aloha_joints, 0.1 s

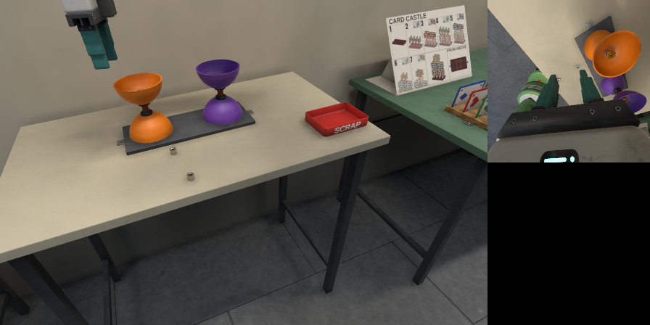R joints -3 86 -84 81 -95 95 13, 705 387 270, -1 0 -100, 94 -34 -1, 42. Torso joints 542. Base. Camera 20 346 461, 74 -27 -61, -38 -93 -5
[-0.058, 1.497, -1.473, 1.410, -1.653, 1.660, 0.236, 0.44, 0.542, 0.000, 0.000, 0.000]

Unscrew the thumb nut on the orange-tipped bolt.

[-0.029, 1.496, -1.463, 1.291, -1.674, 1.655, 0.253, 0.44, 0.544, 0.000, 0.000, 0.000]
